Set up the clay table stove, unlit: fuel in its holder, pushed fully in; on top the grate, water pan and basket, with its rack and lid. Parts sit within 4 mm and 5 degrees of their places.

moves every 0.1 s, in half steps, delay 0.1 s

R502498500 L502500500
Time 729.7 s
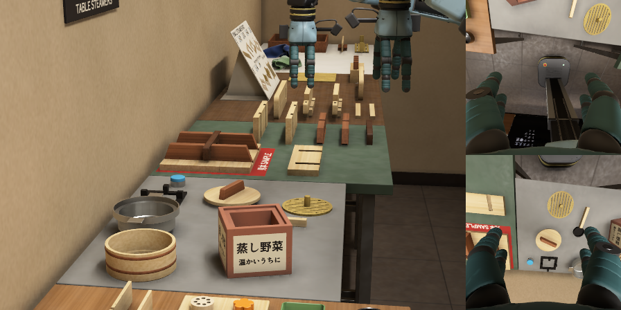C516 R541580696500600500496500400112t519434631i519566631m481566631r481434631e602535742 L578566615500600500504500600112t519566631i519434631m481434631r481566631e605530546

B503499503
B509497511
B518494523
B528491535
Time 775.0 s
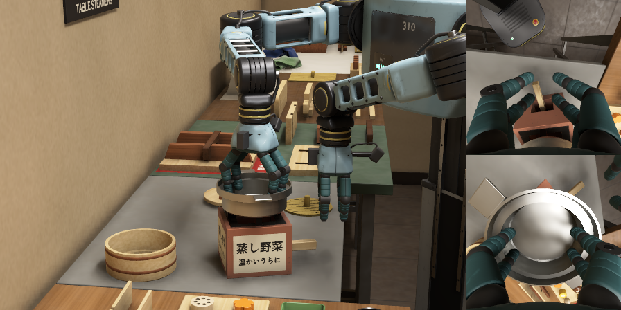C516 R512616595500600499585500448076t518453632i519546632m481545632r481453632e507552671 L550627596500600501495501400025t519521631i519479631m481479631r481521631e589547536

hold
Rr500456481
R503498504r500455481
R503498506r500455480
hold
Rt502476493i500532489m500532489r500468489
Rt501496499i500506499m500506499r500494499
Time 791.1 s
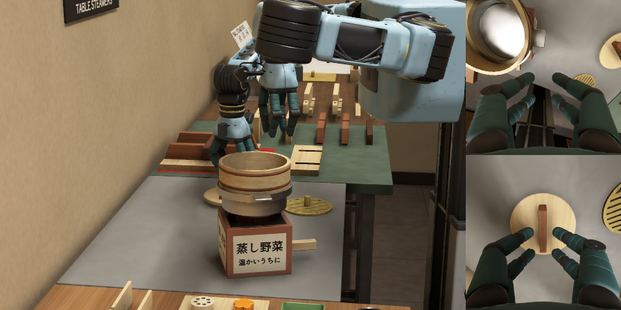C516 R501635691500600500586500448025t519479631i519521631m481521631r481479631e540555751 L526595627500600500486500599016t518516629i519484629m481484629r481516629e521537553

L550574601502582502500
L550576601502582502500m500497501
L550578601504584501500
L548580600502582500500
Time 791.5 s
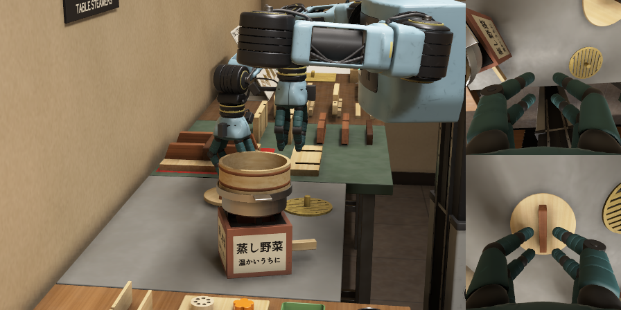C516 R501635691500600500586500448025t519479631i519521631m481521631r481479631e540555751 L534608644500600499533500594025t518521631i519480631m481480631r481520631e516543574

L548582598502582500500
L548584598502582502500
L547586594504574501500
L544588590504558501500
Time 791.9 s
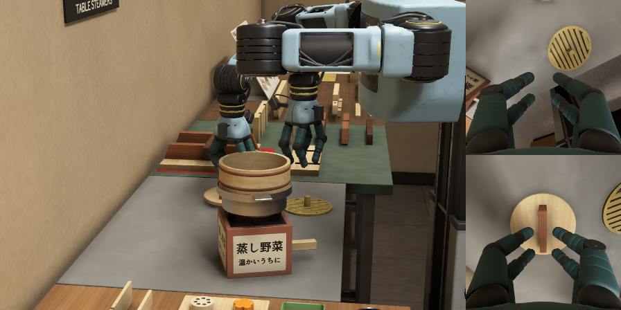C516 R501635691500600500586500448025t519479631i519521631m481521631r481479631e540555751 L541620659501600499569500572025t518521631i519480631m481479631r481520631e516549589

L535580569504536501500
L523566541504518501500
L511544517
L505524503
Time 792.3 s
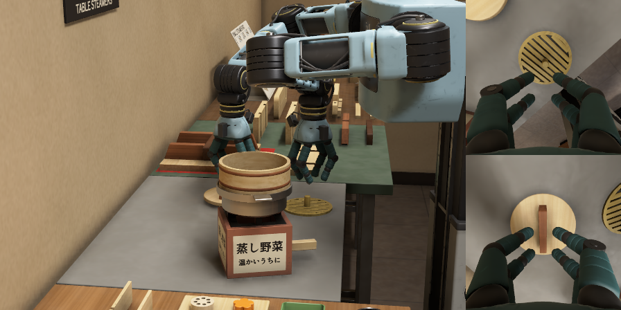C516 R501635691500600500586500448025t519479631i519521631m481521631r481479631e540555751 L547635672500600500586500551025t518521631i519480631m481479631r481520631e521557604

hold
hold
hold
L497504496500516500500
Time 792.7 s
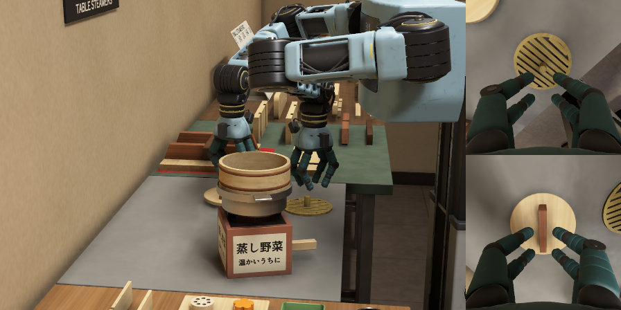C516 R501635691500600500586500448025t519479631i519521631m481521631r481479631e540555751 L547637672500600501586500551025t518521631i519480631m481479631r481520631e521558604

L491508495500532500500
L489514494500550500500
L489518494500560500500
L493522495500564502500e502518498
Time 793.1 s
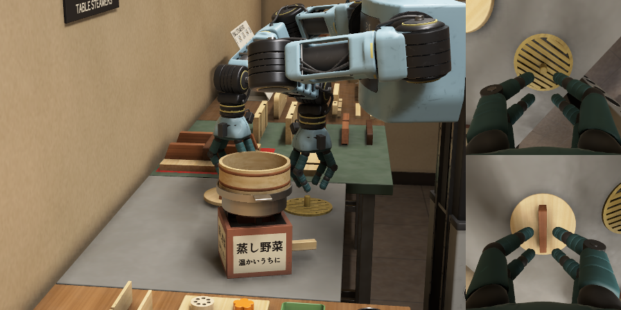C516 R501635691500600500586500448025t519479631i519521631m481521631r481479631e540555751 L546638672500600501594499534025t518521631i519480631m481479631r481520631e521558604

L497526496500560502500e503528495
L502536498500542502500e507544495
L504542497500522500500t500494500i500505500m500505500r500494500e512552496
L504536497t500498500i500501500m500502500r500498500e510542496
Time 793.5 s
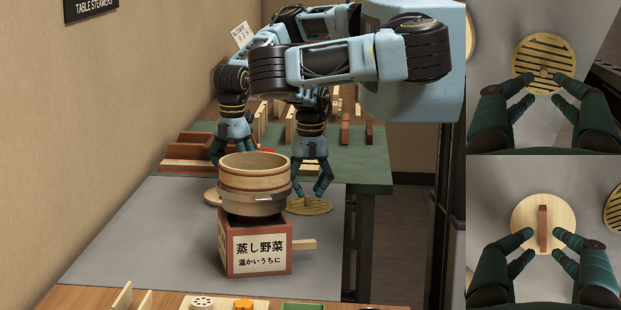C516 R501635691500600500586500448025t519479631i519521631m481521631r481479631e540556751 L545643672500600500600500503025t518521631i519480631m481479631r481520631e522564603

L502524498t500496499i500506499m500507498r500493498e508528501
Lt500495500i500504500m500504500r500495500
Lt500496500
Lt500496501i500503501m500503501r500497501
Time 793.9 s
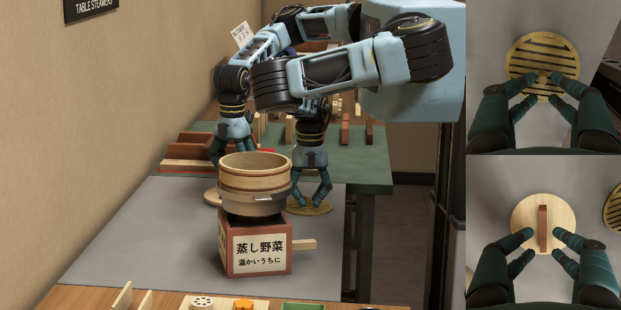C516 R501635691500600500586500448025t519479631i519521631m481521631r481479631e540555751 L545647672500600500600500501014t518515631i519485630m481485630r481514630e523568603

Lt500497500i500503500m500504500r500497500
Lt500499500i500501500m500501500r500499500
L502500498t500497498i500506498m500504498r500495498
Lt500494497i500510496m500508496r500491496
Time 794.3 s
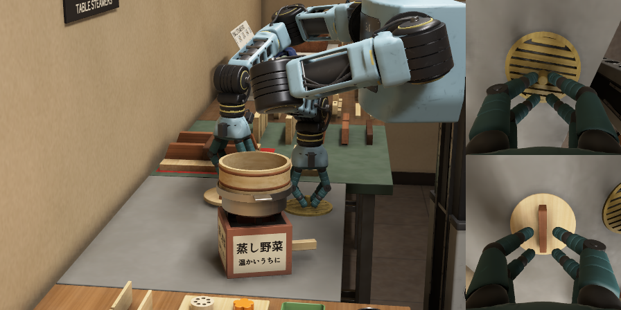C516 R501635691500600500586500448025t519479631i519521631m481521631r481479631e540555751 L545647672500600500600500501011t518513631i519485631m481488631r481512631e523568603

L502498498t500492497i500512495m500510496r500489495
L502486498t500493497
L501466496t500492497i500512495m500506497r500493497
L495438483500498500500
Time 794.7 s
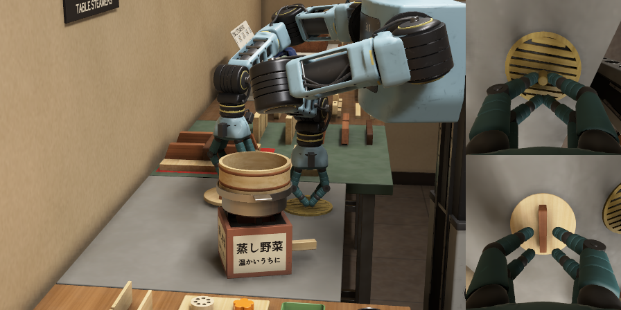C516 R501635691500600500586500448025t519479631i519521631m481521631r481479631e540555751 L545646672500600500600500501009t518512630i519487631m481493628r481506628e523567602

L490410465500496500500
L481394442500494500500
L476388427500492500500
L471390418498488500500
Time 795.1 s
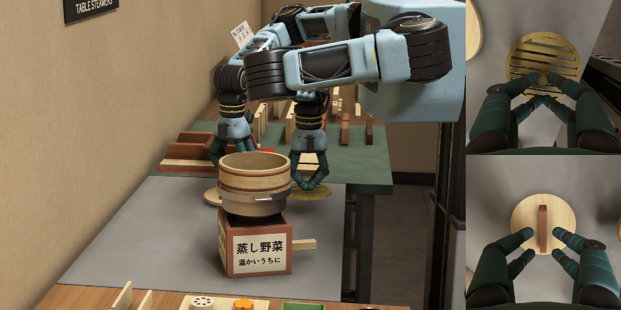C516 R501635691500600500586500448025t519479631i519521631m481521631r481479631e540555751 L543632666500600501600500504009t518512630i519487631m481493628r481505628e518558593

L468390412498488500500
L467392408498488500500
L467394406498488500500
L467400404498488500500
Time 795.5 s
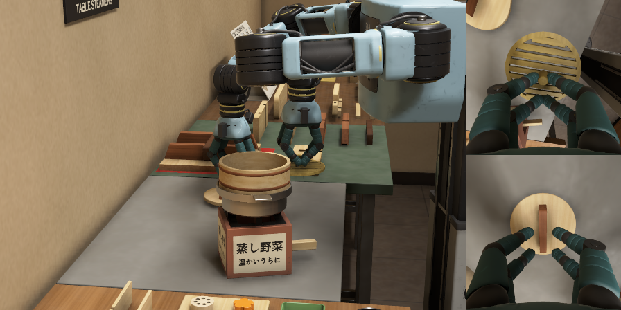C516 R501635691500600500586500448025t519479631i519521631m481521631r481479631e540555751 L538616653500600501600500510009t518512630i519487631m481493628r481505628e515550580

L464402402498488498500
L464406396498488498500
L461410393498488498500
L460418387498488500500
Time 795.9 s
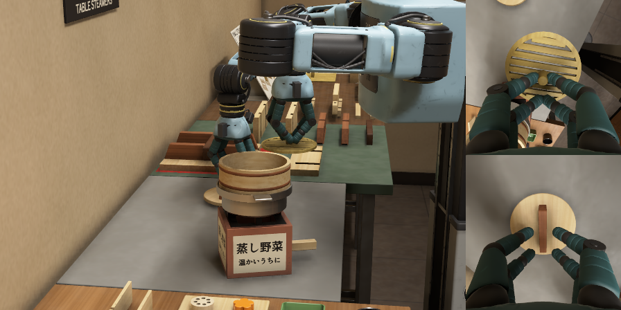C516 R501635691500600500586500448025t519479631i519521631m481521631r481479631e541555751 L531599637500600501599500517009t518512630i519487631m481493628r481505628e518543561

L460424385498488500500
L457434379498488500500
L456444375498488498500
L454460372498488498500
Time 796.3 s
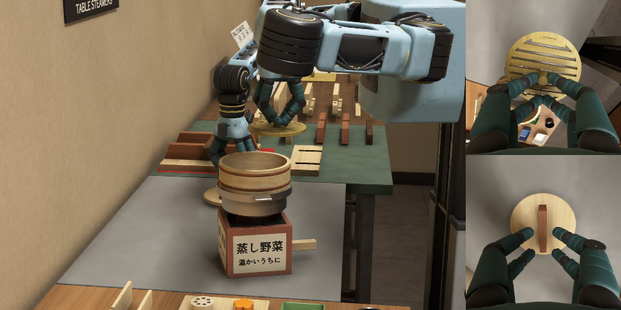C516 R501635691500600500586500448025t519479631i519521631m481521631r481479631e541555751 L524586618499600502597500523009t518512630i519487631m481493628r481505628e527539541

L454482374498488498500
L461522391498490500500
L471556416
L484568448496496501500
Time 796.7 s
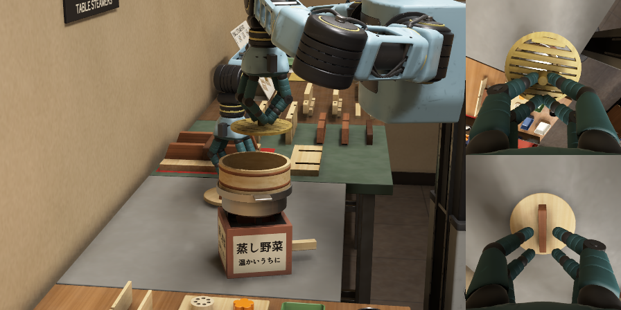C516 R501635690500600500586500448025t519479631i519521631m481521631r481479631e541555751 L515583596500600502595499530009t518512630i519487631m481493628r481505628e543542524

L492558475
L499536492
hold
hold
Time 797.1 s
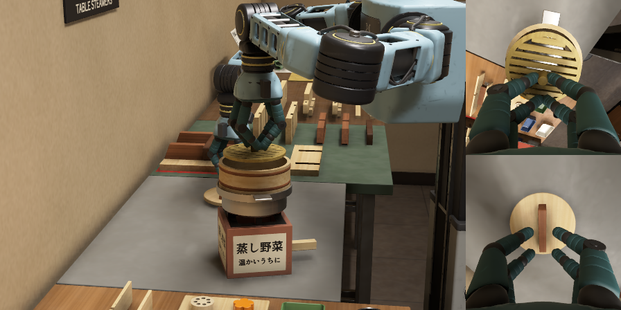C516 R501635690500600500586500448025t519479631i519521631m481521631r481479631e540555751 L513592591500600500595500532009t518512630i519487631m481493628r481505628e545546522

hold
hold
L502502502
L503506504502500502500
L505510503
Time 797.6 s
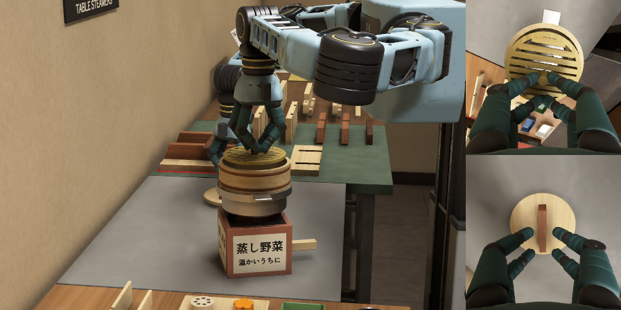C516 R501635690500600500586500448025t519479631i519521631m481521631r481479631e540555751 L513593591500600500595500532009t518512630i519487631m481493628r481505628e545546522

L504512501
L504514501
L502514500
L502512500
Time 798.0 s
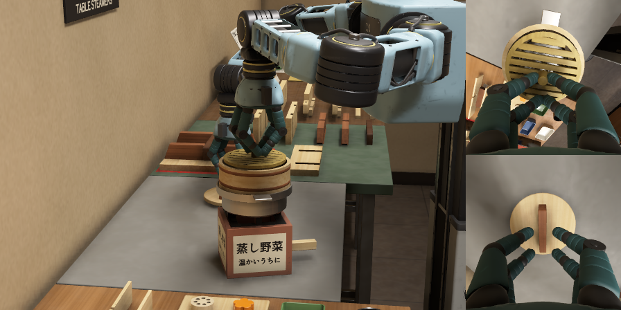C516 R501635690500600500586500448025t519479631i519521631m481521631r481479631e540555751 L514595592499600501595500532009t518512630i519487631m481493628r481505628e545547522

L502508500
hold
hold
hold
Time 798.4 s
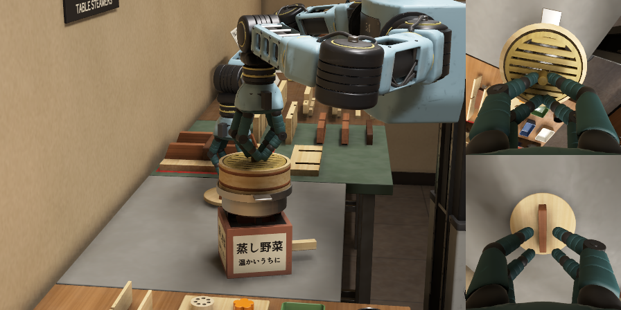C516 R501635690500600500586500448025t519479631i519521631m481521631r481479631e540555751 L514597592499600501595500532009t518512630i519487631m481493628r481505628e545547521

R502506500 L502506500t500492497i500515493m500508497r500492496
R502514500 L502514500500500502500t500488495i500520490m500513494r500487493
R502530500 L502526500e500502500
R502540502 L502536500i500520490
R502544502 L502538500
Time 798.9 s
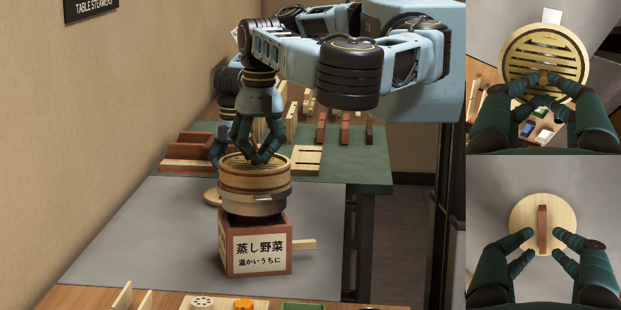C516 R501638690500600500586500448025t519479631i519521631m481521631r481479631e540557751 L514599592499600501595501532008t518512630i519487630m481494628r481505628e545548521

R502542500t500506500i500495500m500495500r500505500 L502534500
R502530500 L502526500t500490496i500517492m500510495r500490495
R502520500t500506500i500495500m500495500r500505500 L502518500t500494498i500510496m500505498r500495498
Rt500506500i500495500m500495500r500505500 Lt500498499i500504499m500502499r500498499
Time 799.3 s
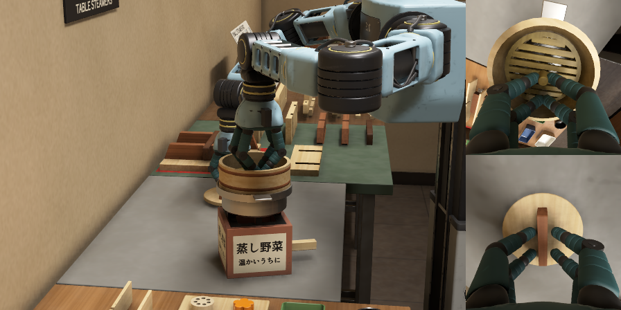C516 R501645691500600500586500448017t519484631i519517631m481517631r481483631e539559749 L514605592499600501595501532008t518512630i519487630m481494628r481505628e546550521

Rt500506500i500495500m500495500r500505500 L502504500500500500500t500501500i500499500m500499500r500501500
Ri500495500m500495500r500505500 Lt500503500i500497500m500497500r500503500
R502500500t500502499i500498499m500498499r500501499 Lt500505500i500495500m500495500r500505500
Rt500508496i500489495m500490495r500510495 Lt500507500i500492500m500491501r500510501
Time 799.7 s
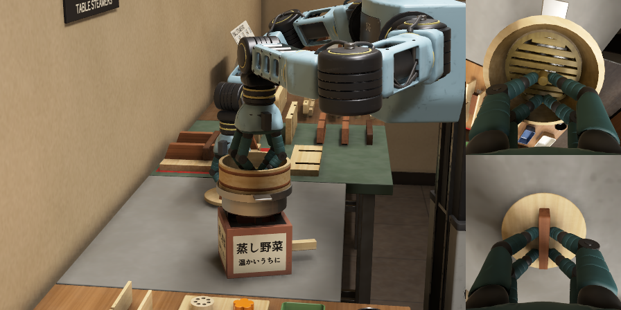C516 R501645691500600500586500448011t519488632i519515632m481514632r481486632e539559749 L514606592499600501595501532013t518514631i519485631m481491629r481507629e545550521

Rt500514493i500480490m500481491r500519491 L502498502i500495500m500491502r500511502
Rt500517492i500475487m500476488r500524488 Li500498500m500492502
Lr500505501
Lm500497501r500503501
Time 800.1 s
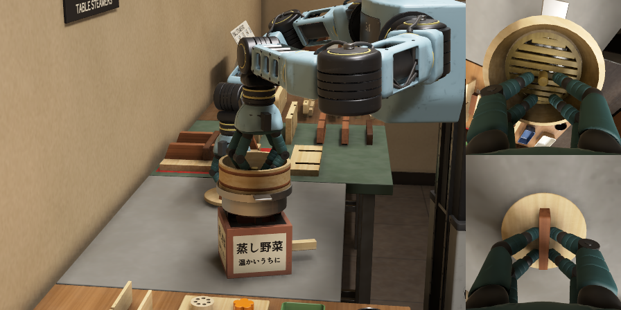C516 R501646691500600500586500448008t519489631i519514631m481512631r481488630e539560749 L513606592499600501595501532025t518520631i519479631m481483630r481517630e545550521

R502496500r500522489 L502496500
R502484500 L502486500
R502466498 L502468500m500499500r500501500
R499436482 L502434498
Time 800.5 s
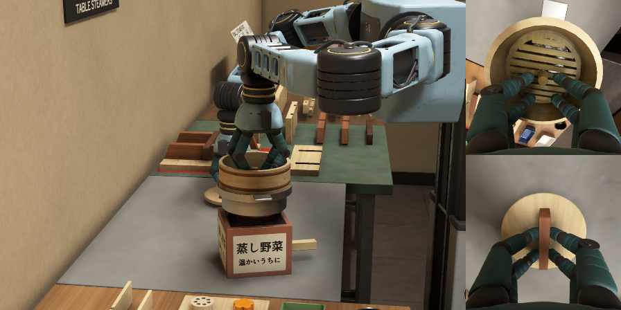C516 R501644691500600500586500448008t519489631i519513631m481512631r481488630e539559749 L513605592499600501595501532025t518521631i519480631m481480631r481520631e545550521

R494410462 L498406490
R490396435 L483398466
R487394415500498500500 L463410435500500498500
R485396401500488500500e436466441 L445442405
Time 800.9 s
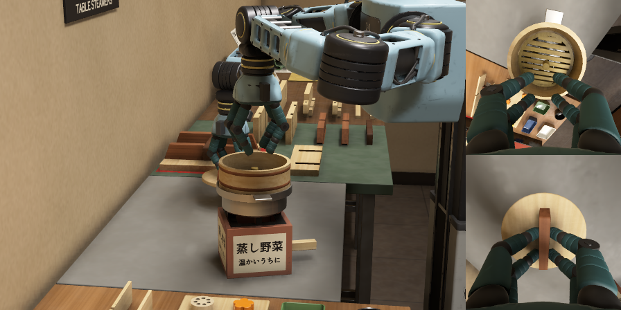C516 R499628682500600500586500449008t519489631i519513631m481512631r481488630e535555747 L511589587499600501595501531025t518521631i519480631m481480631r481520631e548544520

R484398395500478500500 L434472389
R485400393500468500500 L433496385
R487402393500464498500 L438506390498500500500
R491404394500462498500 L452508412496500501500
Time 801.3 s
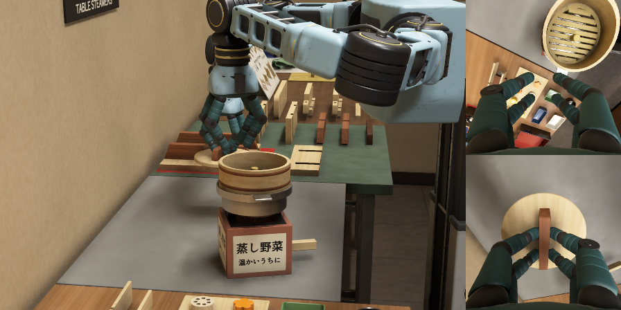C516 R496611664500600501593500462008t519489631i519513631m481512631r481488630e524549735 L499586569500600502595499531025t518521631i519480631m481479631r481520631e554545516

R495406391498462500500 L466506439
R501410391498462500500 L481504469
R509414387498460500500
R516418384498460500500 L500500498
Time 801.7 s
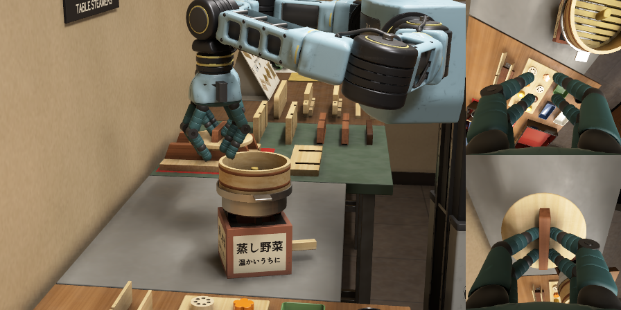C516 R495597647500600500598500481008t519489631i519513631m481512631r481488630e518544723 L495587561500600500595500531025t518521631i519480631m481479631r481520631e555545516

R526424381498460500500
R536432379498462500500
R544440378498464502500
R550448379498472502500
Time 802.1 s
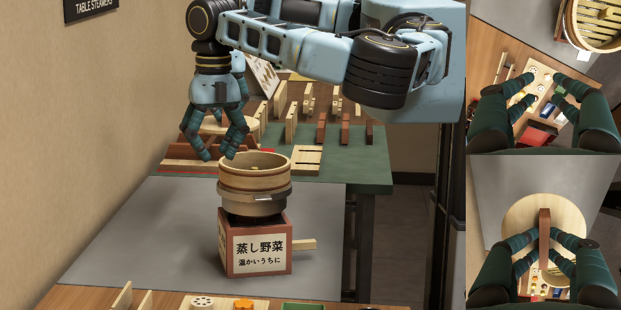C516 R500583624500600501600500507008t519489631i519513631m481512631r481488630e513537699 L494587561500600500595500531025t518521631i519480631m481479631r481520631e555545516

R556454378498482500500
R560462377498490500500
R559478384
R545524412
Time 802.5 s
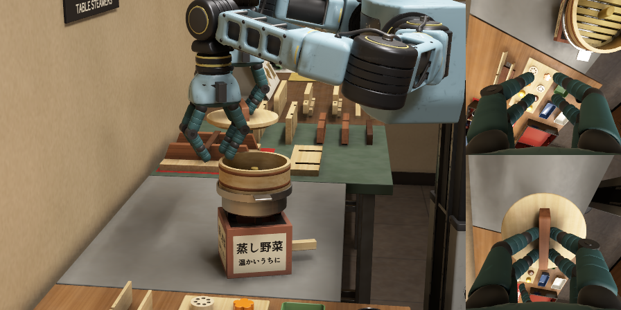C516 R509577603500600501599499516008t519489631i519513631m481512631r481488630e516533678 L494587561500600500595500531025t518521631i519480631m481479631r481520631e555545516

R528568445
R513582478
R504568497
R501538504
